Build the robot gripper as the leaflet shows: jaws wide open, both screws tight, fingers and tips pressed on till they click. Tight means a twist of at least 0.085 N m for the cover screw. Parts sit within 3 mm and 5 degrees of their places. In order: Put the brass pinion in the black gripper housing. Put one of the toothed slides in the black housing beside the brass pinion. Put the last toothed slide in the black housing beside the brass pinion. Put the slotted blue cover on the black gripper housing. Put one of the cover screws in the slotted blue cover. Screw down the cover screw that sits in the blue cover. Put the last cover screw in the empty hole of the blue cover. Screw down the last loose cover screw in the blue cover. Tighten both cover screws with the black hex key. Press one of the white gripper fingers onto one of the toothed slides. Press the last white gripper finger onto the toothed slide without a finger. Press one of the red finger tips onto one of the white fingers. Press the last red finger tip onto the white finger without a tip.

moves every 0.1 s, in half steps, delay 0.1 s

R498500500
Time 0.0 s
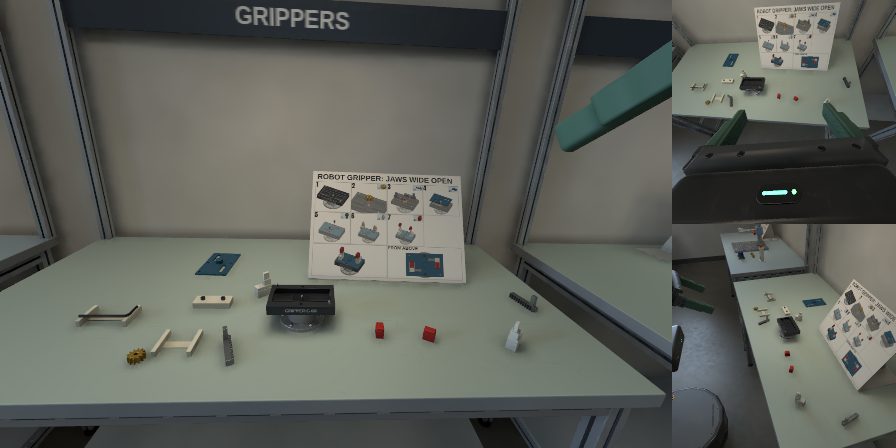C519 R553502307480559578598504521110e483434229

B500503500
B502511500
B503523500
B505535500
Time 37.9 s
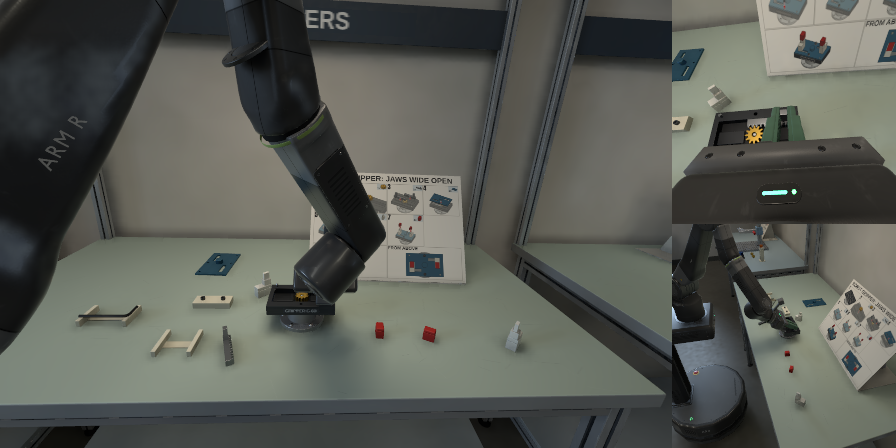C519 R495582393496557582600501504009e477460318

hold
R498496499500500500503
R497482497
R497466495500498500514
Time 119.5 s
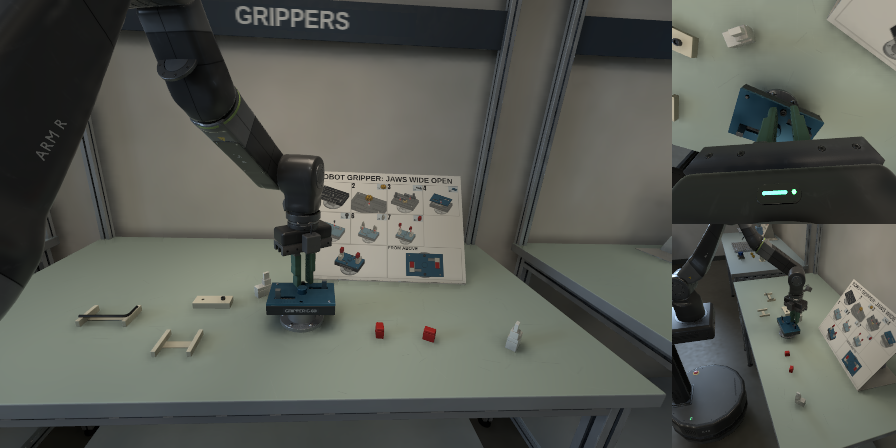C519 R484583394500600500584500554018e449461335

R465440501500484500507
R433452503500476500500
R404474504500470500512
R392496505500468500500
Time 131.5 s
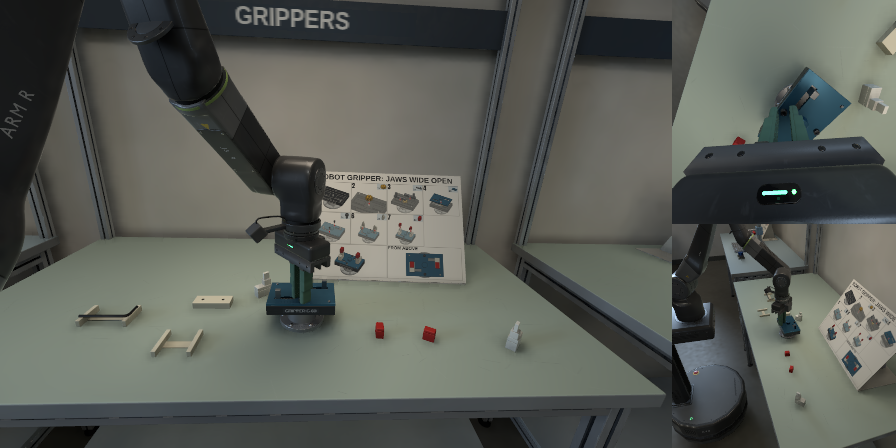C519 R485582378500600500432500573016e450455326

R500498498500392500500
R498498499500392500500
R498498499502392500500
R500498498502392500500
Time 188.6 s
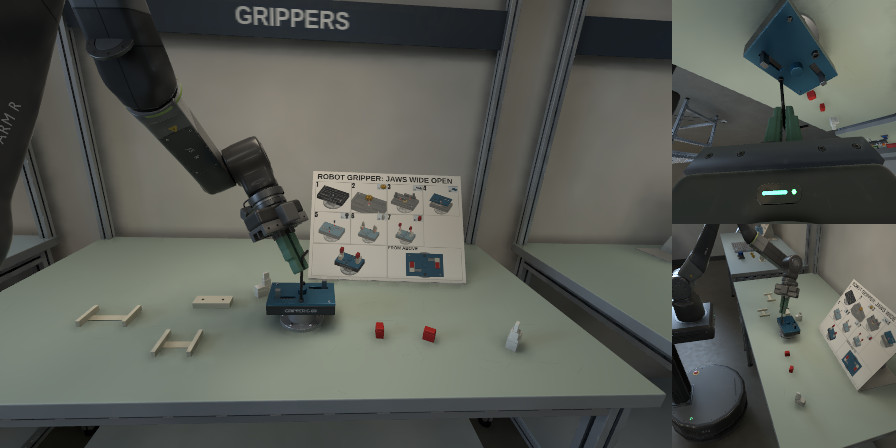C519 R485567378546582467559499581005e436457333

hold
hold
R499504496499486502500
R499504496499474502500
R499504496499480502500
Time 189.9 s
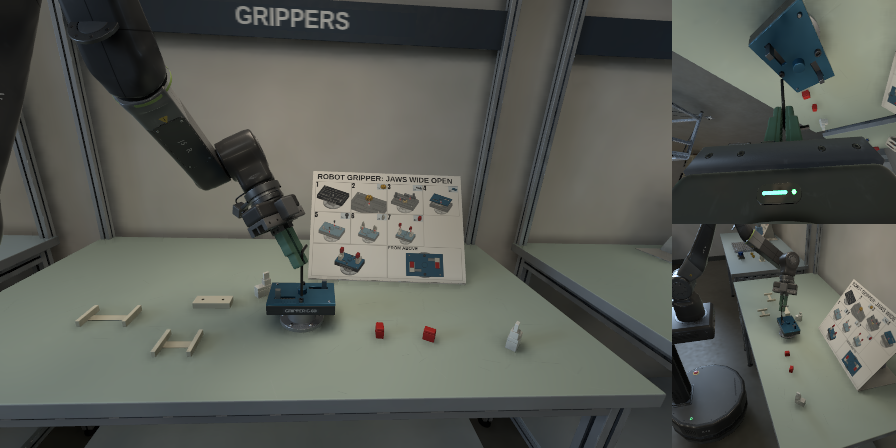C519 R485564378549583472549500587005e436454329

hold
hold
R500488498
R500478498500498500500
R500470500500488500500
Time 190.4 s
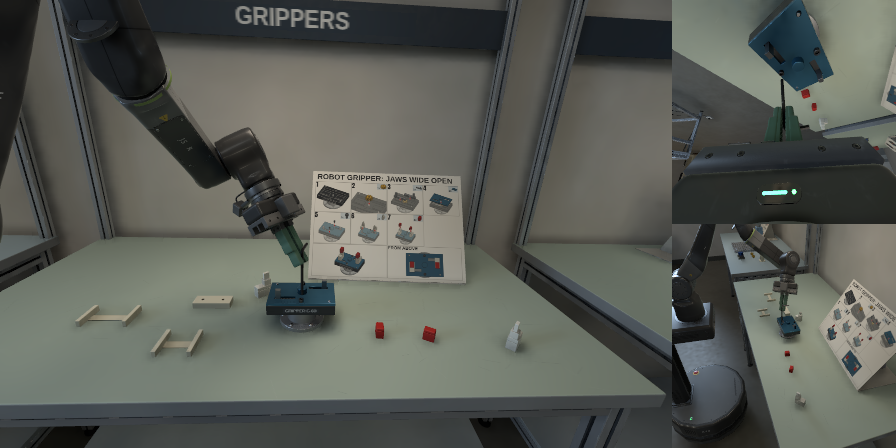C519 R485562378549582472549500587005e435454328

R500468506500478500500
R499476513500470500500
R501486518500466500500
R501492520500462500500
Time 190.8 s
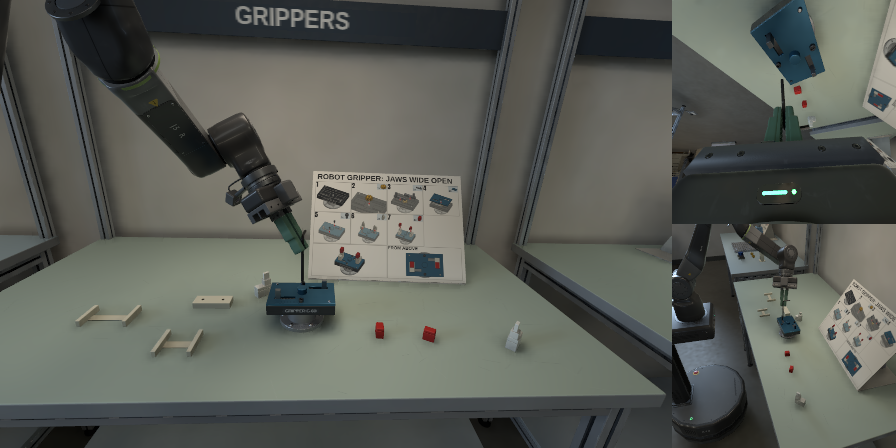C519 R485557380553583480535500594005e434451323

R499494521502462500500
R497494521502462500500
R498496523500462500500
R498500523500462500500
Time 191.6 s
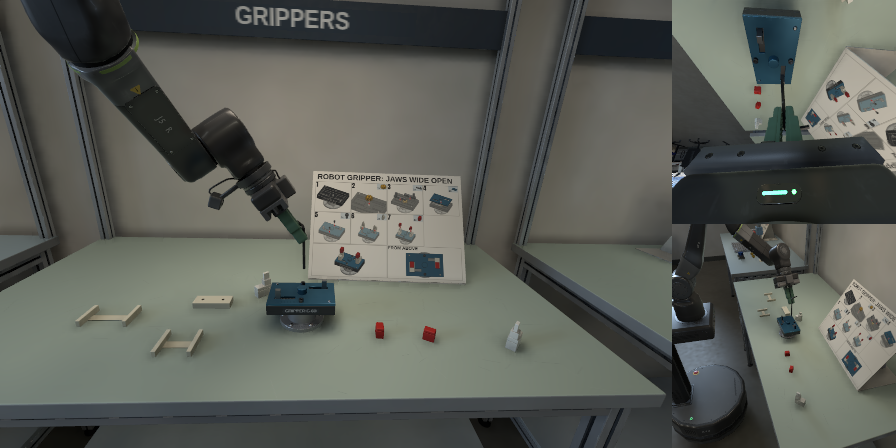C519 R484556390555582512478500598005e434447317

R496512516500464500500
R496520509500474502500
R499528502502486501500
R500524500502494500500
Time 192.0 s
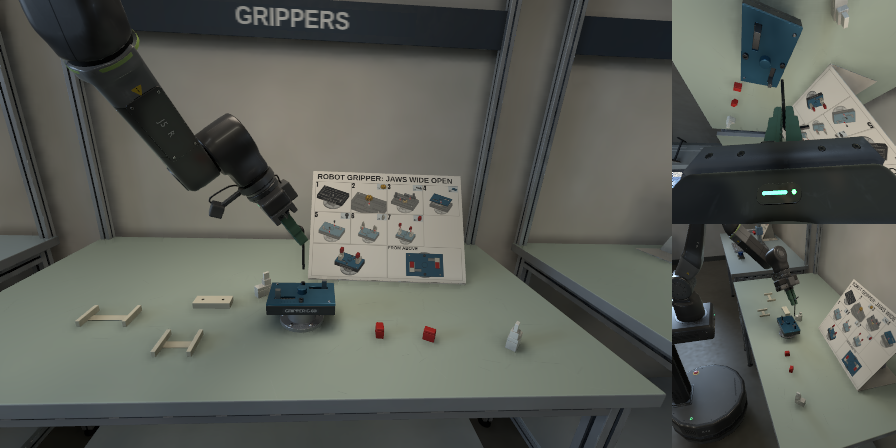C519 R484559394550583526454500589005e436447316

R500516498
R498508499
hold
hold
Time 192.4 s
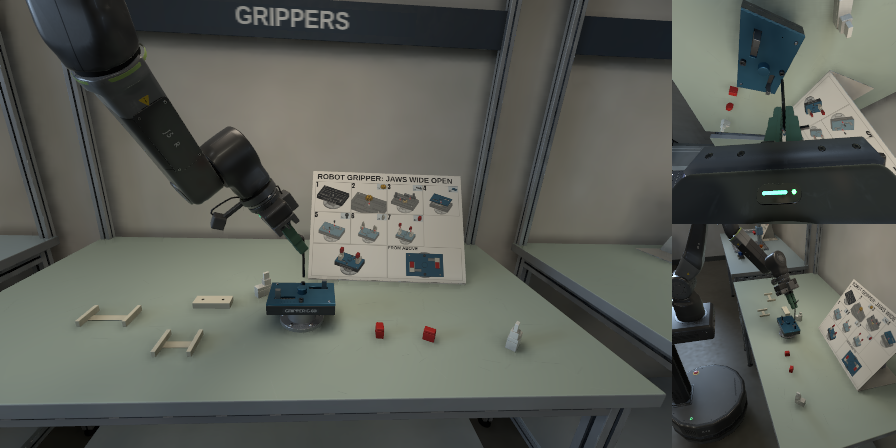C519 R484563394550582527452500588005e437448319

hold
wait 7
R501500498499500502500
R504500499497500505500
R502500500497500505500
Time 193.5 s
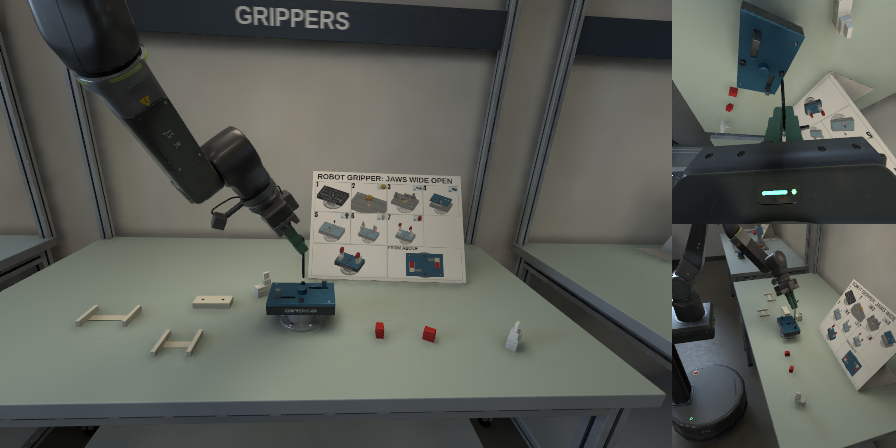C519 R484563394549583527452500588005e437448319

R500502498
R500504498
R500506498
R500508498
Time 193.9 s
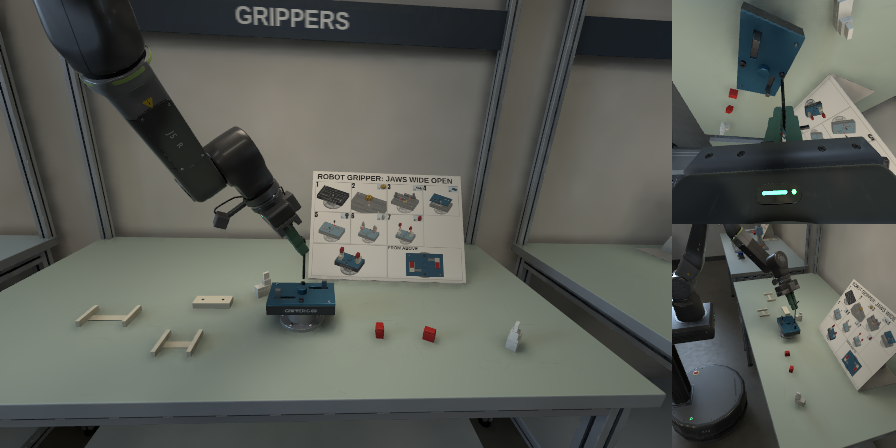C519 R484564395547584526452500588005e437449320

R500510498
R500510498
R500508498
R500510498
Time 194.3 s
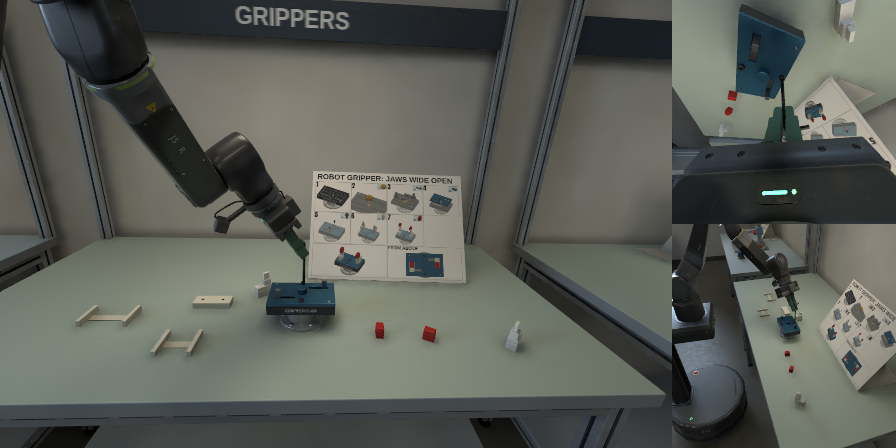C519 R484566395548584526452500588005e438449321

R500498498
hold
hold
hold
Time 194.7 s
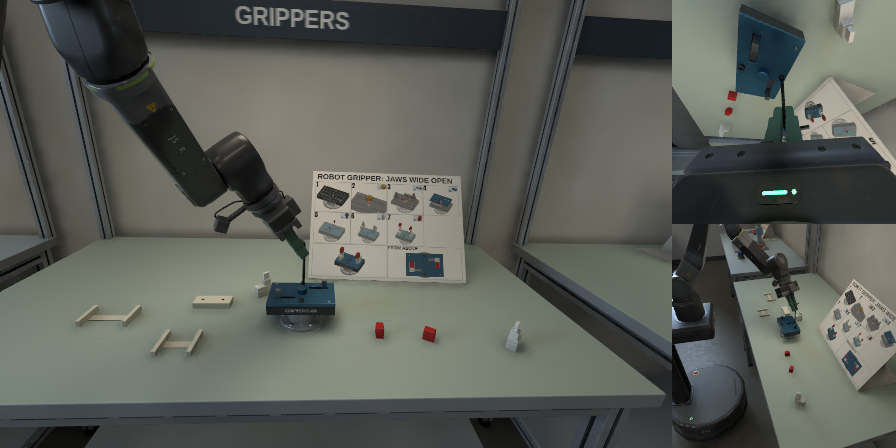C519 R484566395547584526452500588005e438449321

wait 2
R500494498
R499492496
R499496496
R497502497
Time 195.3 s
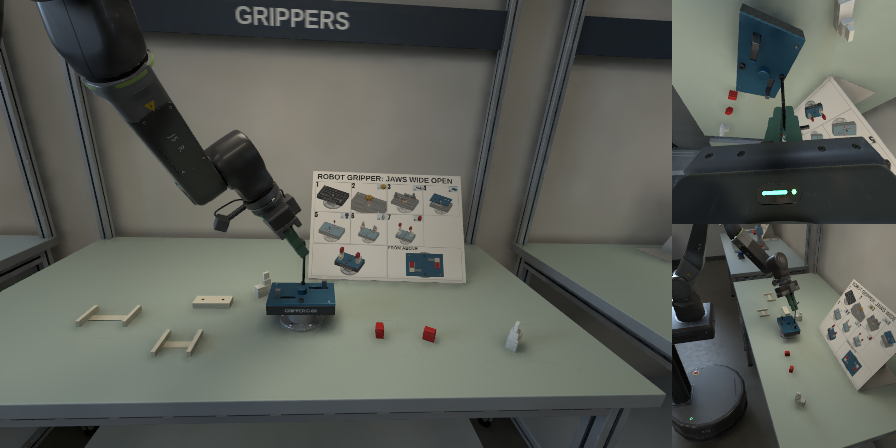C519 R484565394547584526452500588005e437449320

hold
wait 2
R500500498
R500502498
R500504498
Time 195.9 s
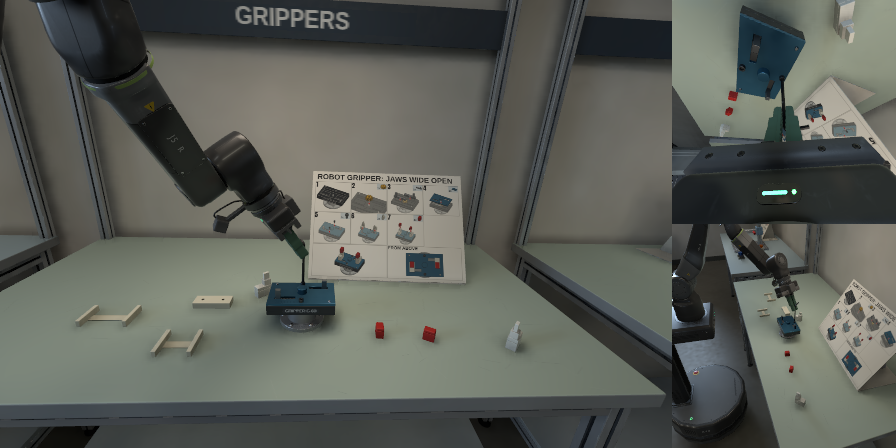C519 R484566394547584526452500588005e437449321

R500506498
R500506498
hold
hold
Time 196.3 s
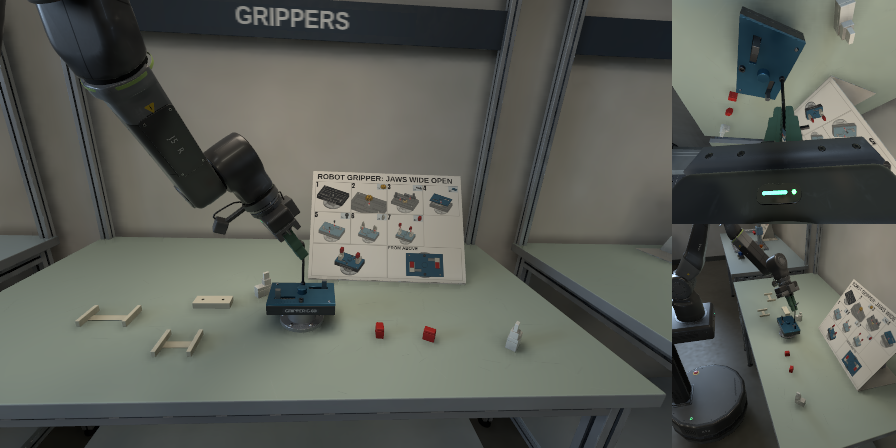C519 R484566394548584526452500588005e438449321

R500504498
R501500498
R502498500
R504496501
hold
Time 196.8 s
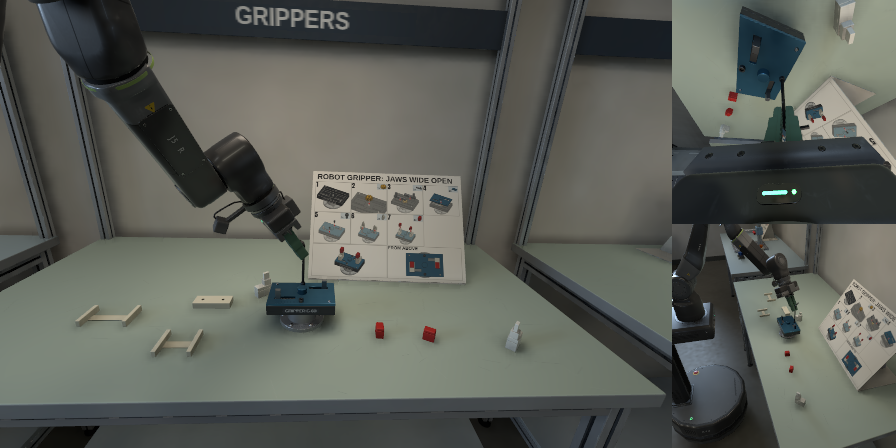C519 R484566394547584526452500588005e438449321

hold
hold
hold
hold
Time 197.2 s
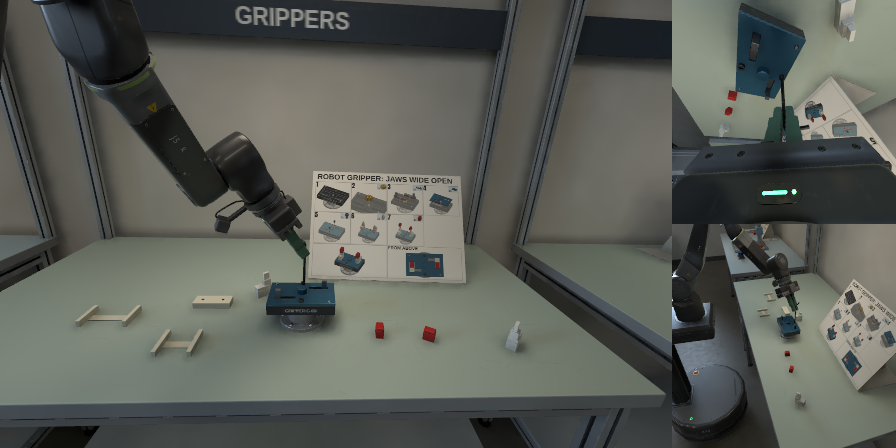C519 R485566395547584526452500588005e438449321

hold
R500502498
R500506498
R500508498
R500498498500500500500
hold
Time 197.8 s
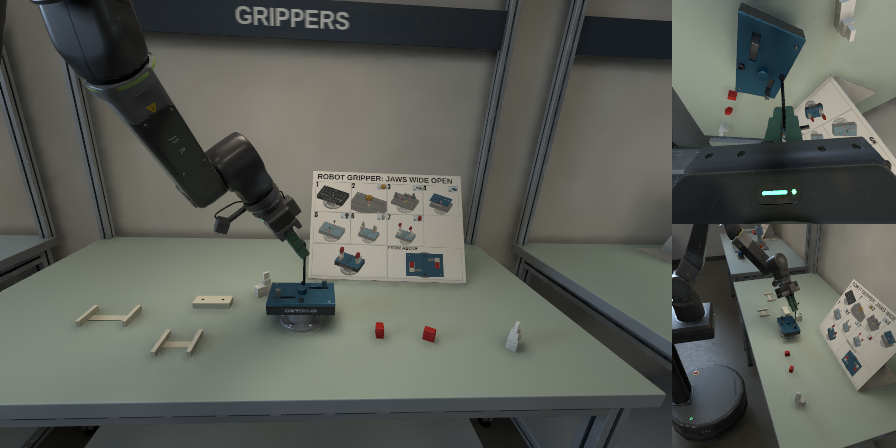C519 R485566395548584526452500588005e438450321

hold
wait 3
R500496498
R500492498
R499496496
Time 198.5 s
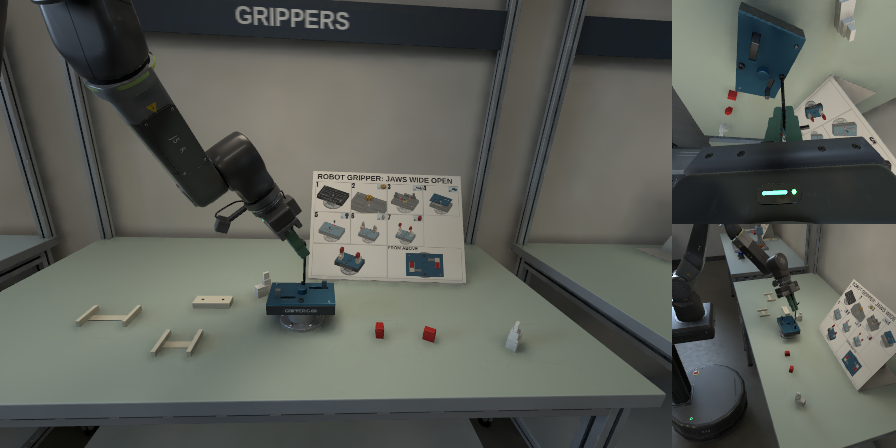C519 R485566395548584526452500588005e438449321

R499502494
hold
hold
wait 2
R499502496
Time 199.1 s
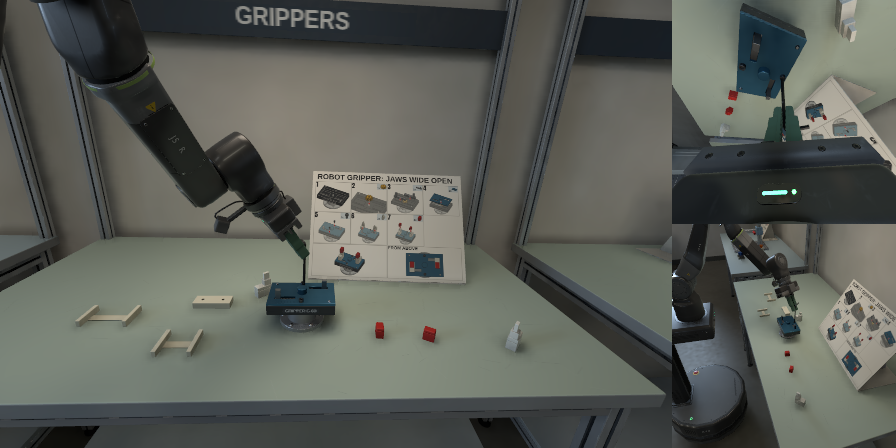C519 R485566394548584526452500588005e438449321

R499504496
R500508498
R500510498499500502500
R500498498500500500500
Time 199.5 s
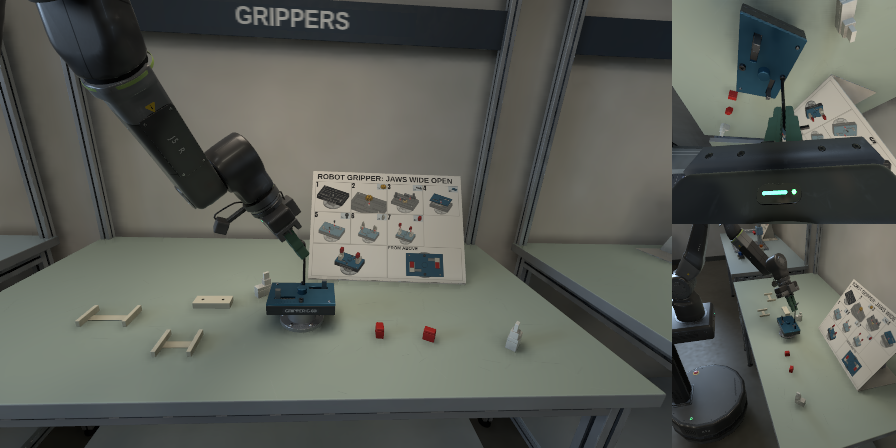C519 R484566394548584526452500588005e438449321

hold
R500500498500500502500
hold
hold
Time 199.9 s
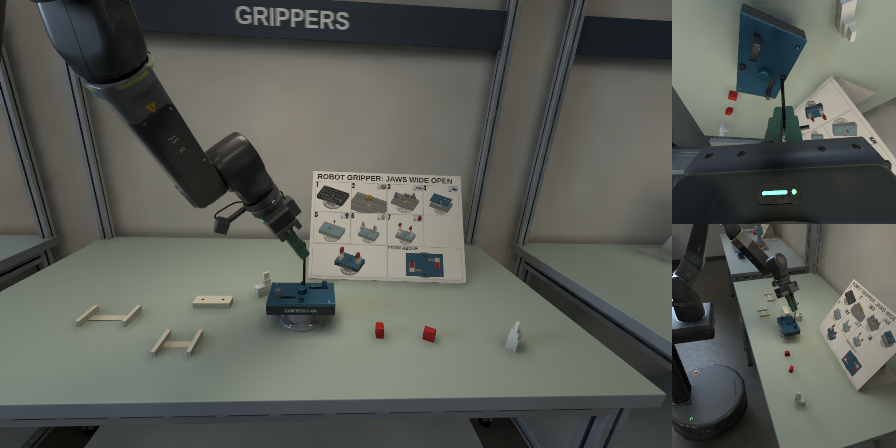C519 R485566394548584526452500588005e438449321

hold
R500496498498500500500
R500492498
R498496500
R497500503
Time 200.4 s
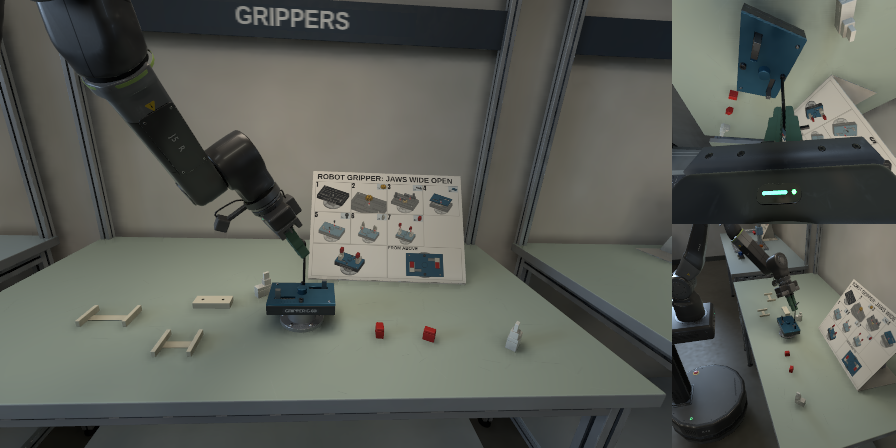C519 R485565394547584526452500588005e438449320

R498502500
hold
R500498498
hold
hold
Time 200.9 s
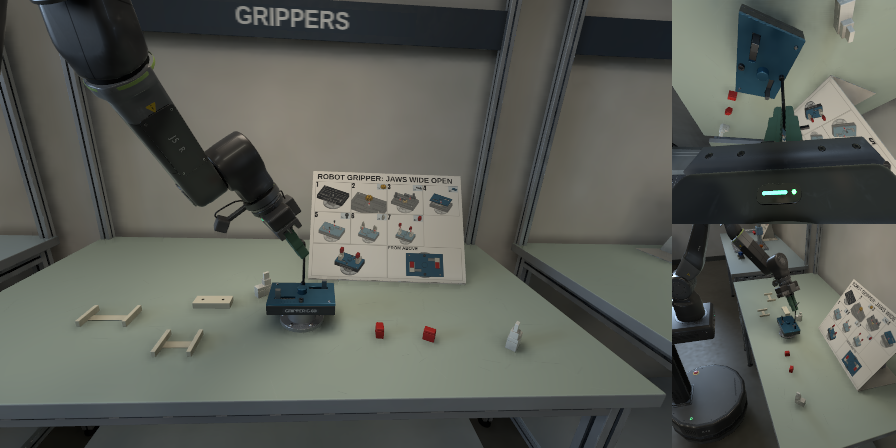C519 R484566395547584526452500588005e438449321

R500500498
R500502498
R500506498
R500508498
R500498498
hold
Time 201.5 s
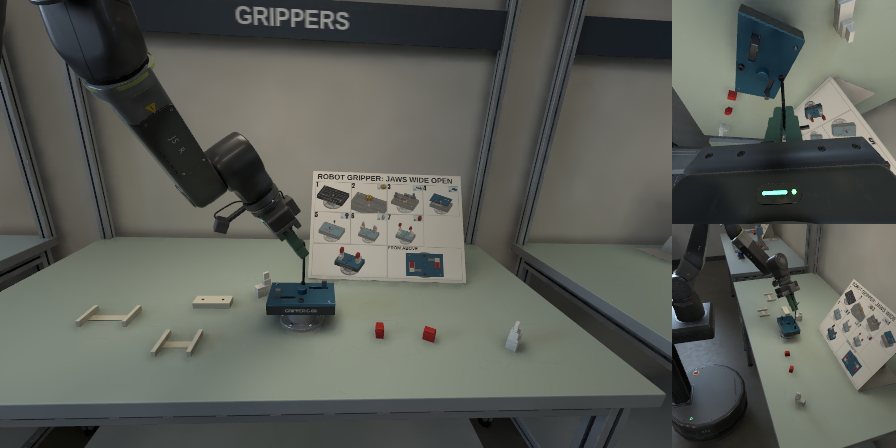C519 R484566395548584526452500588005e438450321

hold
hold
hold
hold
R500504498500516500500
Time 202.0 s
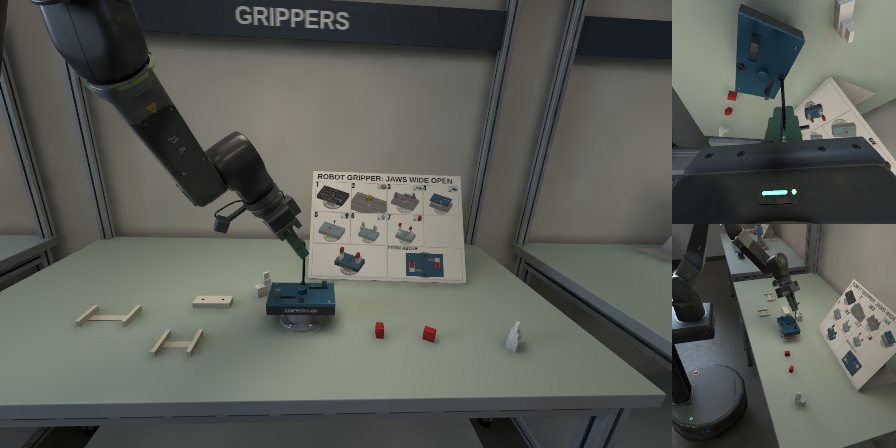C519 R484566395547584526452500588005e438450321

R499508496500528500500
R498510499500520500500
hold
hold
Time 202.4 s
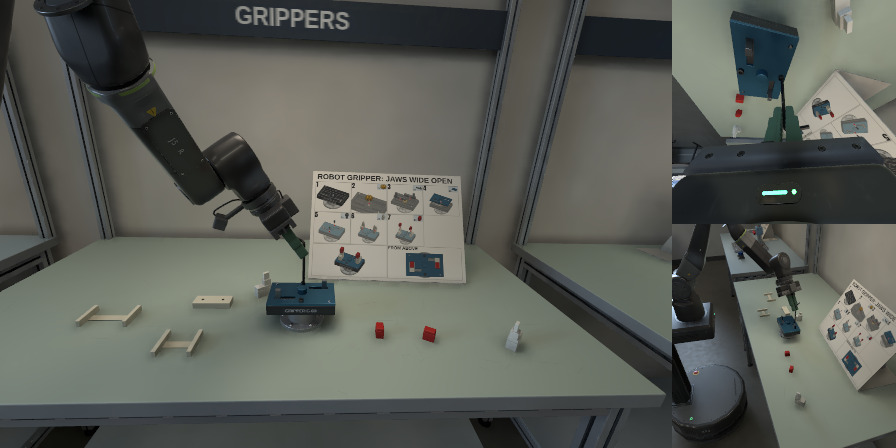C519 R484566395551584519464501593005e436451324

R499510496501516504500
R499510496500530502500
R500510498499522502500
hold
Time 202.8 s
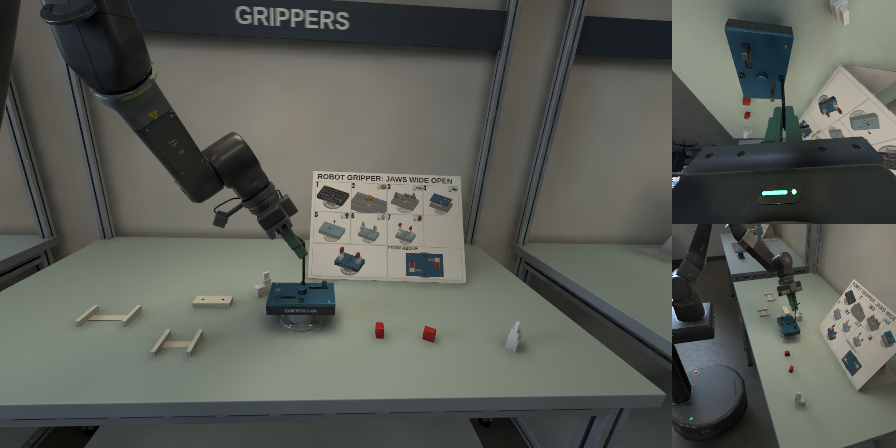C519 R484566395554583513477500597005e436452325

hold
hold
R500510498500516502500
R500510498500528502500
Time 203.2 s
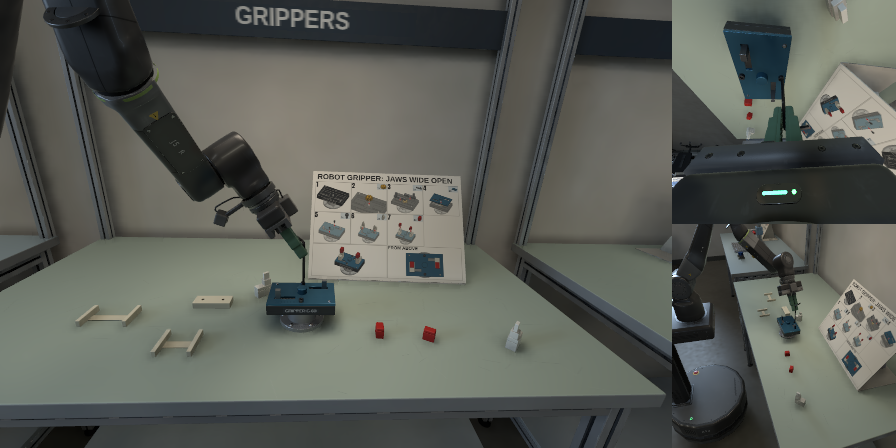C519 R484566395553584512479500598005e435452326

R500510498499520502500
hold
R501510498500502502500
hold
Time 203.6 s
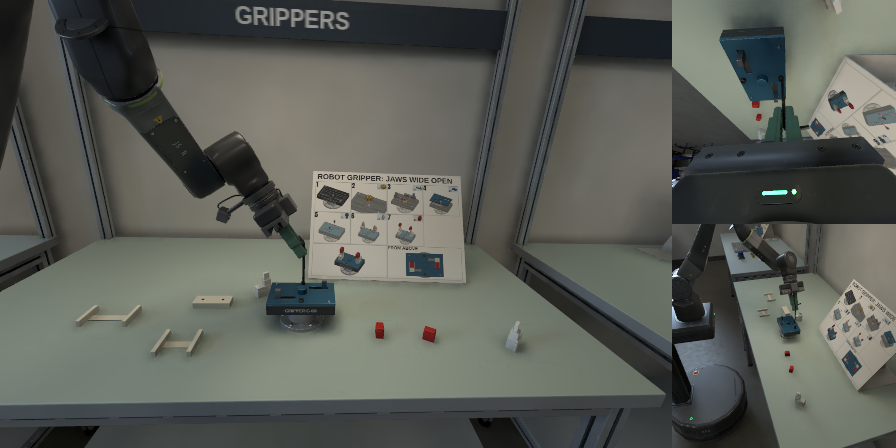C519 R484566395555584505491500600005e435454328

hold
R501510498500516502500
R501510498500530502500
R500510498500522502500
hold
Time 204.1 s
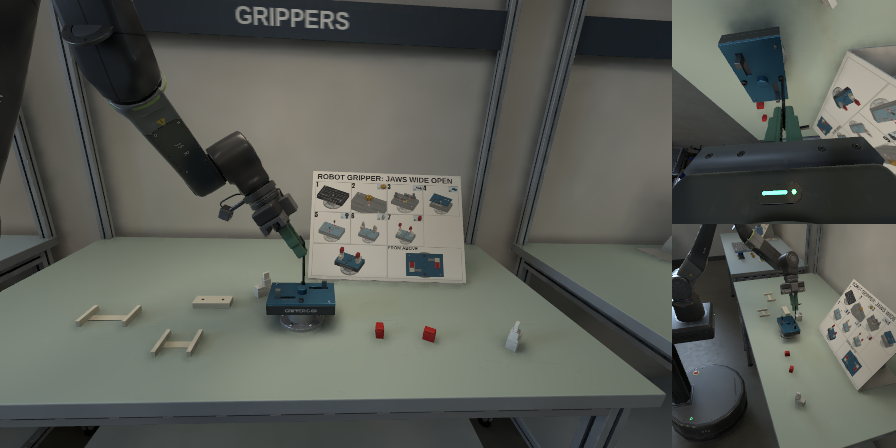C519 R484566395555584501499500600005e434455330

hold
R501510498500516502500
R501510498499528502500
R500510498499520502500
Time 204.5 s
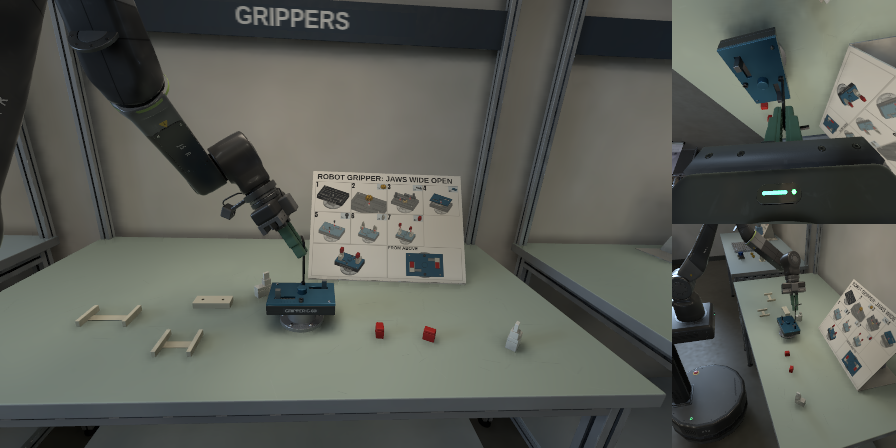C519 R484566395554584495510499599005e434456332

R499510496500508502500
hold
hold
R501510498500516502500
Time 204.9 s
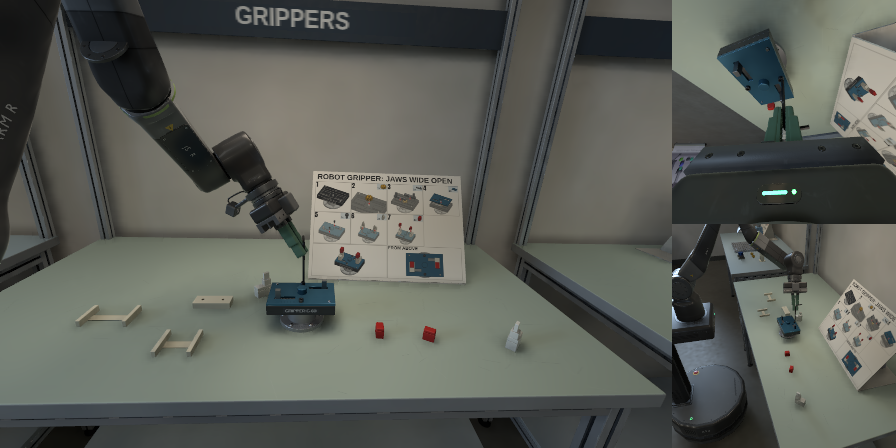C519 R484566395554584490519500598005e434458334

R501510498500528502500
R501510498499522502500
R501510496500508502500
hold
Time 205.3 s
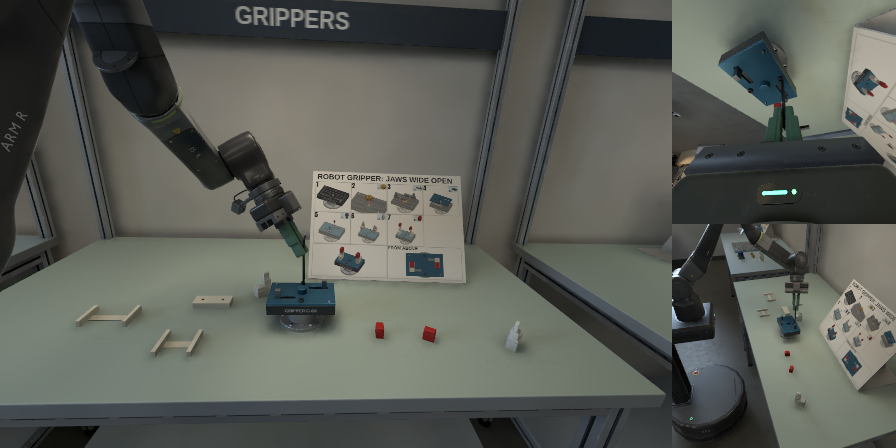C519 R484566395552584482532500595005e435460336

hold
R501510496500516502500
R501510496500528502500
R500510498499522502500
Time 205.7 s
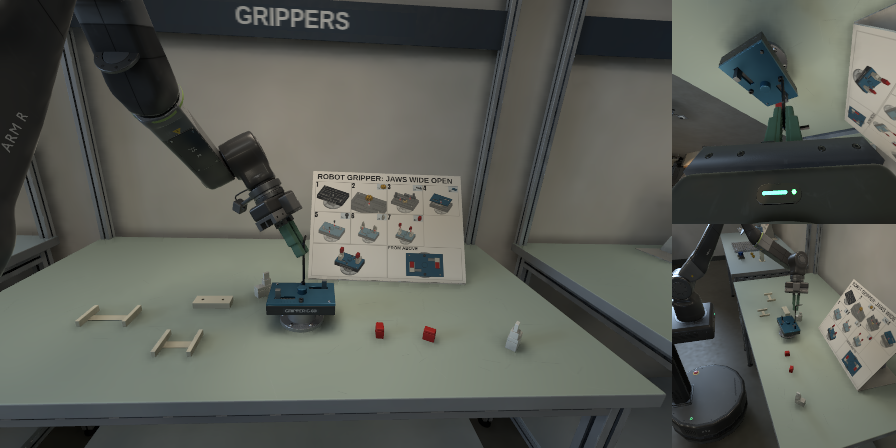C519 R484566395551584481537499593005e435461337

hold
hold
R501510496
R501508496
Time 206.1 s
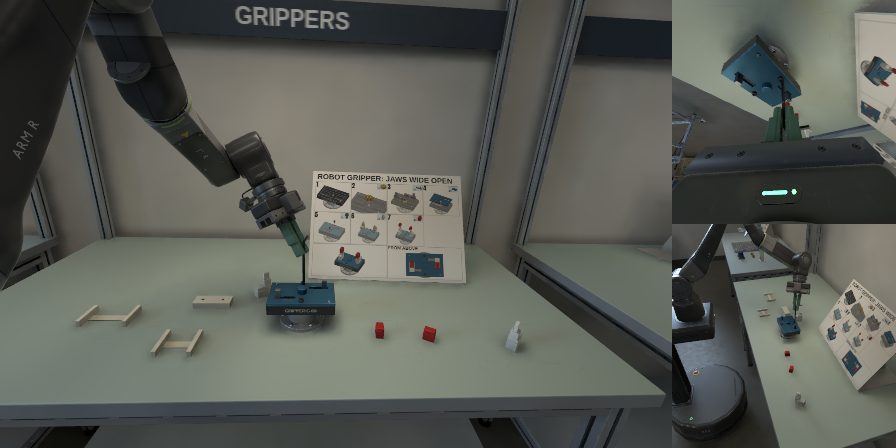C519 R484566395549584475546500589005e435462339

R501498496
R501488496
R501480496
R500480498
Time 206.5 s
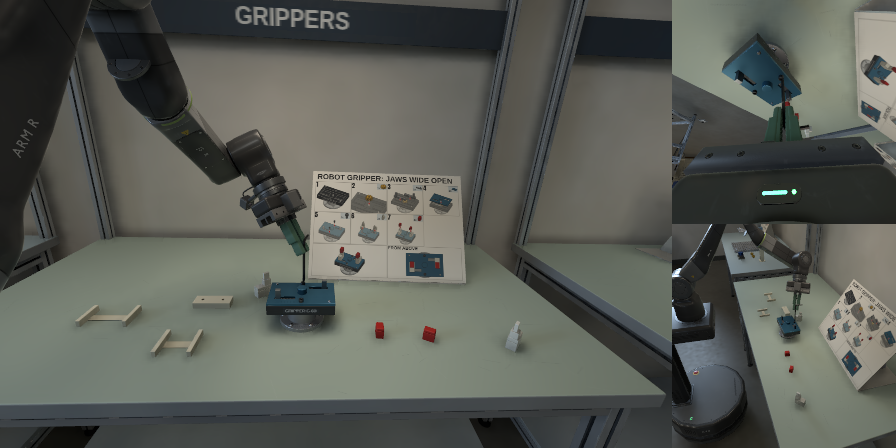C519 R484565395548584475546500589005e436462338

hold
hold
hold
R500498498500484500500
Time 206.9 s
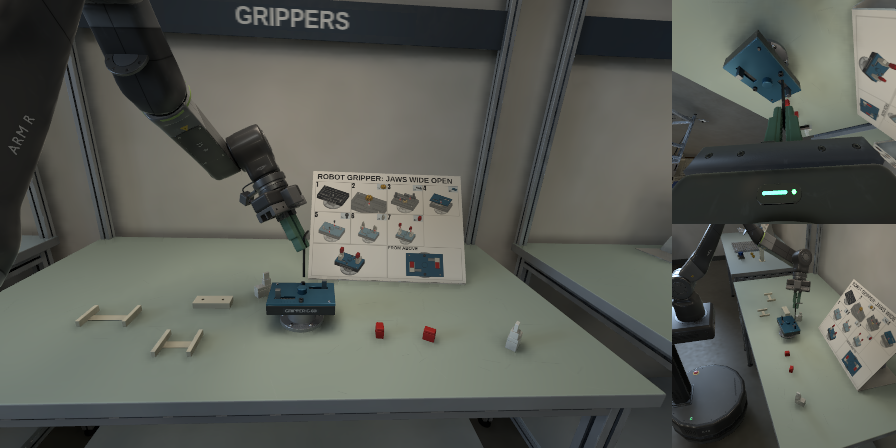C519 R484563395548584475546500589005e435461337

R497500497502468500500
R497500495502464500500
R498500499500464500500
R500500500500464500500
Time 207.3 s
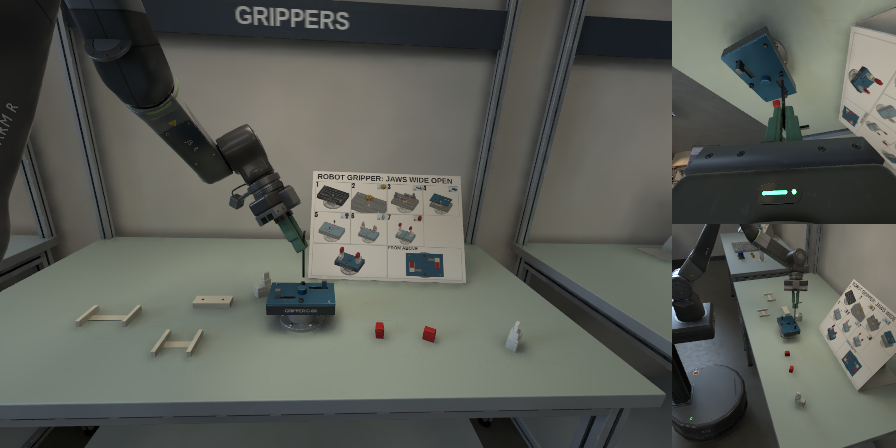C519 R484563394552584487525500597005e434458333

R500500498502464500500
R499500496500464500500
R497500497500464500500
R500502498500464500500
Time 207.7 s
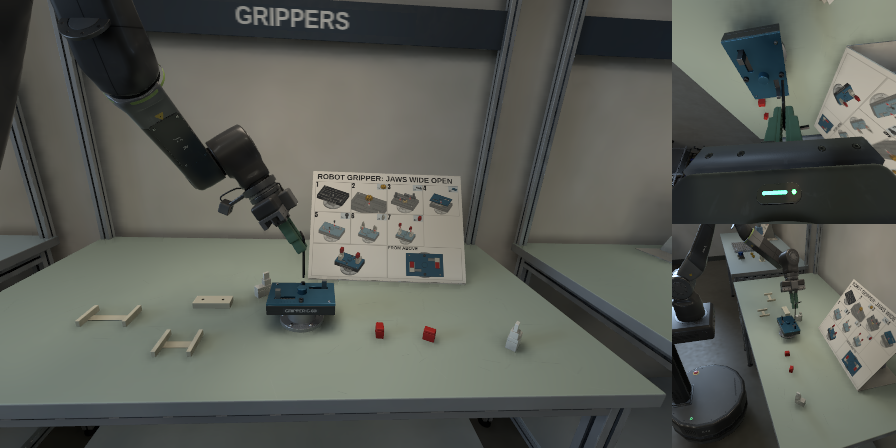C519 R484563394554584501497500600005e434454328

R500500498500464500500
R500500498500464502500
R500500498502464501500
R500500498502466500500
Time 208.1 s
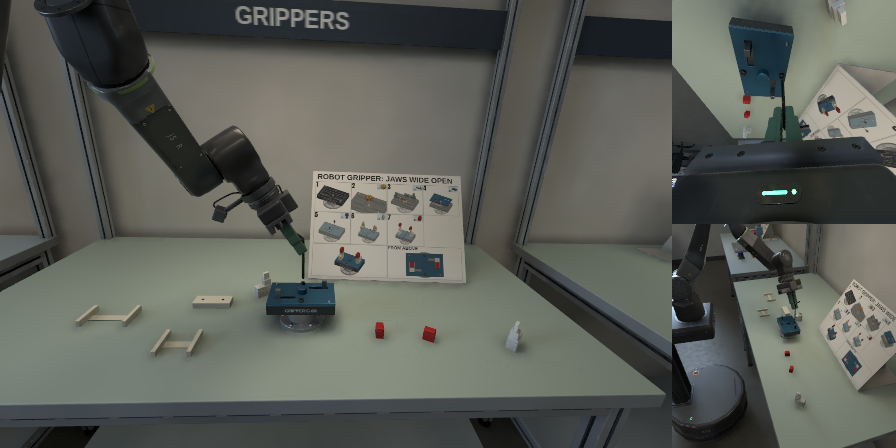C519 R484564394551584516470500595005e435451323

R497500497500470500500
R500498498500480500500
R500498498500490500500
hold
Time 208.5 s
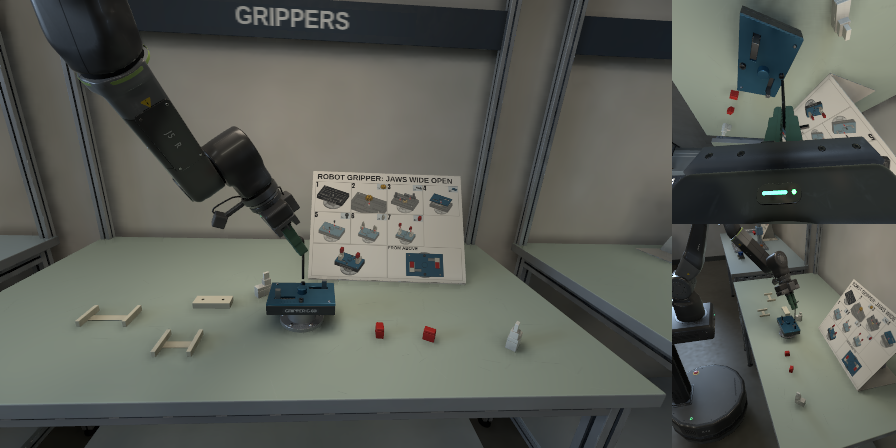C519 R484564394547584526453500588005e437449320

hold
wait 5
R501500496
R503502495
R501506496
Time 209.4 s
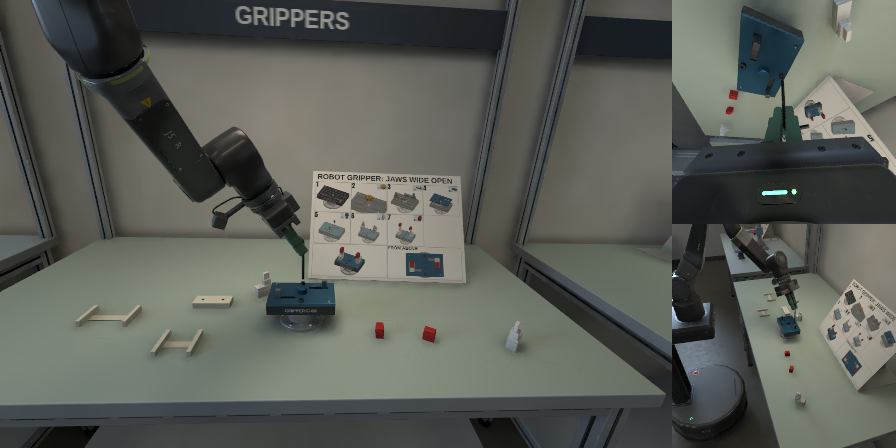C519 R484564394547584526452500588005e437448319

R499506496
hold
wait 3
R500500498
R500502500
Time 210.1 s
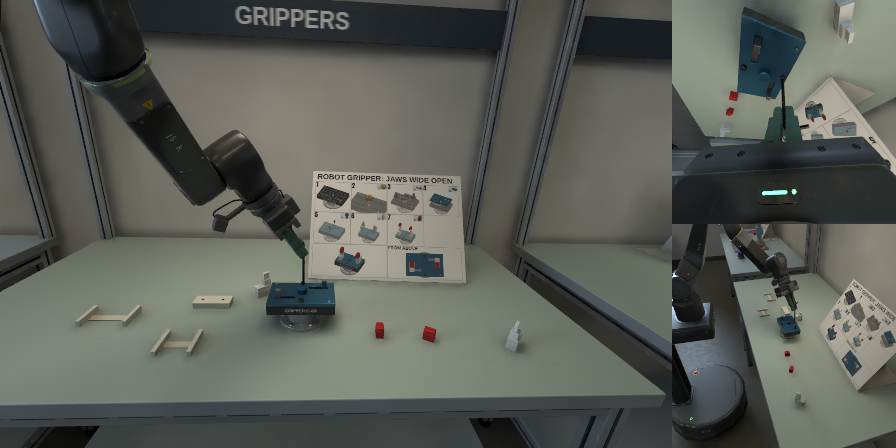C519 R484565394547584526452500588005e437449320

R500504500
R500506498
hold
R500506498
